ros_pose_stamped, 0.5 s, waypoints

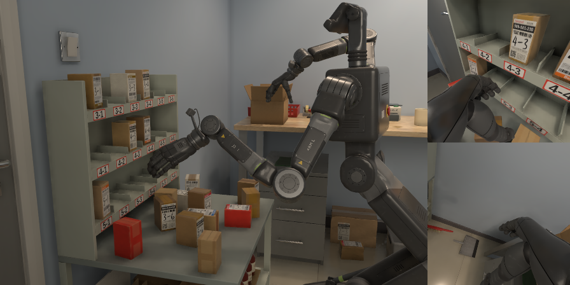R 416 -283 1070, 0 0 -100, 100 0 0, 96, tips 15 -12 123, 21 106 124, 4 106 125, -13 107 122, -28 104 102. L 529 475 901, 60 -15 -78, -31 -95 -6, 74, tips 15 -2 125, 21 -91 125, 3 -92 125, -13 -92 121, -27 -92 108. Base. Camera -276 1476 1237, 51 -84 -19, -86 -51 -1
right_pose: {position: {x: 0.4158, y: -0.2827, z: 1.0697}, orientation: {x: -0.707, y: -0.707, z: -0.001, w: 0.001}}
right_gripper: {position: 0.0960}
right_thumb: {thumb_x: 0.0150, thumb_y: -0.0120, thumb_z: 0.1231}
right_index: {index_x: 0.0211, index_y: 0.1056, index_z: 0.1242}
right_middle: {middle_x: 0.0040, middle_y: 0.1063, middle_z: 0.1253}
right_ring: {ring_x: -0.0125, ring_y: 0.1067, ring_z: 0.1216}
right_little: {little_x: -0.0281, little_y: 0.1044, little_z: 0.1022}
left_pose: {position: {x: 0.5289, y: 0.4747, z: 0.9015}, orientation: {x: 0.931, y: -0.158, z: 0.328, w: 0.025}}
left_gripper: {position: 0.0743}
left_thumb: {thumb_x: 0.0151, thumb_y: -0.0022, thumb_z: 0.1248}
left_index: {index_x: 0.0211, index_y: -0.0914, index_z: 0.1254}
left_middle: {middle_x: 0.0034, middle_y: -0.0916, middle_z: 0.1251}
left_ring: {ring_x: -0.0129, ring_y: -0.0917, ring_z: 0.1212}
left_little: {little_x: -0.0273, little_y: -0.0917, little_z: 0.1083}
base: {forward: 0.0000, left: 0.0000, turn_left: 0.000}

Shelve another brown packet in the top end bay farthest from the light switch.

right_pose: {position: {x: 0.4157, y: -0.2824, z: 1.0697}, orientation: {x: -0.707, y: -0.707, z: -0.001, w: 0.000}}
right_thumb: {thumb_x: 0.0149, thumb_y: -0.0120, thumb_z: 0.1231}
left_pose: {position: {x: 0.4915, y: 0.5053, z: 0.8337}, orientation: {x: 0.930, y: -0.280, z: 0.226, w: 0.067}}
left_gripper: {position: 0.0748}
left_thumb: {thumb_x: 0.0152, thumb_y: -0.0023, thumb_z: 0.1248}
left_index: {index_x: 0.0211, index_y: -0.0916, index_z: 0.1254}
left_middle: {middle_x: 0.0034, middle_y: -0.0918, middle_z: 0.1251}
left_ring: {ring_x: -0.0129, ring_y: -0.0919, ring_z: 0.1212}
left_little: {little_x: -0.0278, little_y: -0.0943, little_z: 0.1073}
